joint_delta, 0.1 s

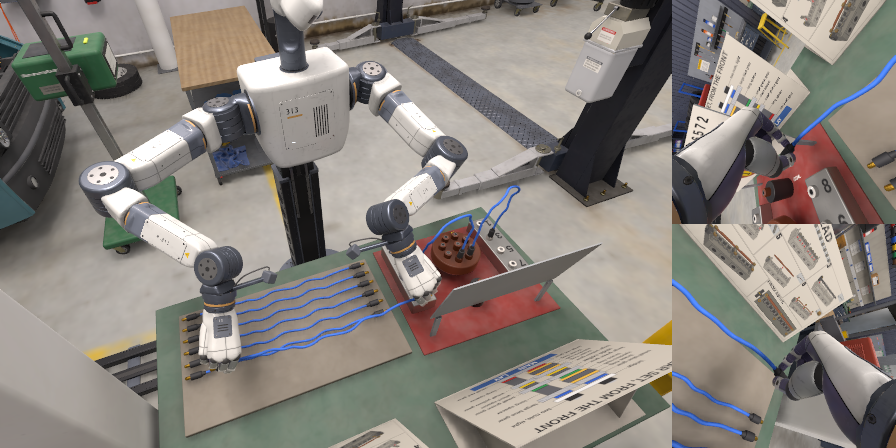R joints 93 61 -103 97 50 -66 47, 619 -404 151, -3 -33 -94, 100 -9 0, 3, tips 16 34 125, 16 60 126, 7 45 63, -11 43 56, -22 42 51. L joints 72 14 -73 81 30 -91 47, 661 56 151, 3 33 -94, -100 9 0, 4, tips 16 -33 124, 16 -59 126, 7 -45 63, -10 -43 56, -22 -42 51. Torso joints 789. Base. Camera 1010 -290 902, -63 26 -73, 41 91 -4

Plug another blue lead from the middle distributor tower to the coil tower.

R510494544506577508511498t501512496i502487496m500500501r500500500l501500500 L493575574547566533480496t501488496i502513495m500500501r500500500l501500500 B500500500
